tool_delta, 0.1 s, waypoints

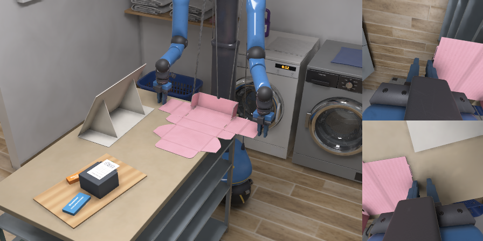R -116 1155 2097, -5 100 3, -86 -5 52, 21. L 402 1173 1785, 4 100 -3, -86 5 52, 20. Base. Camera 1169, 0 52 85, 100 1 0

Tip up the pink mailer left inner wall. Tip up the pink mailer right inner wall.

R502499500500500500501 L500507490500500500501 B500500500
